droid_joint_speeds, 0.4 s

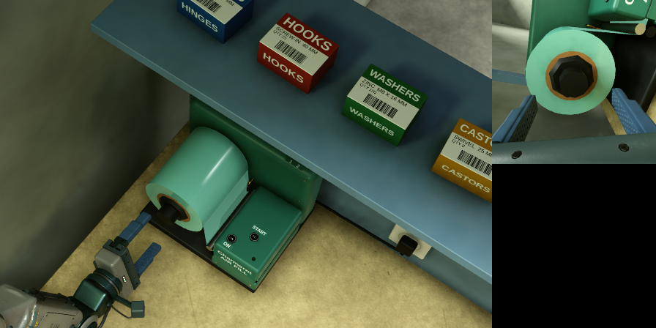R joints 72 39 -12 122 8 -62 -103, 121 -639 155, 1 -99 -11, -30 11 -95, 85. Torso joints 569. Camera -313 -164 1627, 22 -43 -88, -82 -57 7

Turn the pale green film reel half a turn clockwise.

[0.09, 0.26, 0.03, -0.36, -0.01, -0.13, 0.03, 0.46, -0.001]
